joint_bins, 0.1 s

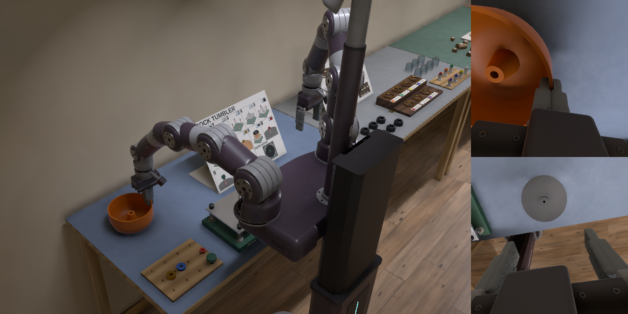R joints 35 3 18 127 0 33 -35, 283 -343 306, -1 0 -100, 0 -100 0, 94. L joints 1 73 18 43 0 46 -5, 589 197 68, -1 0 -100, -8 -100 0, 5. Torso joints 822. Base. Camera -595 952 1219, 57 -59 -57, -72 -70 0

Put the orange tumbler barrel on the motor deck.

128 128 128 128 128 128 128 255 128 122 130 133 128 127 128 0 128 128 128 128
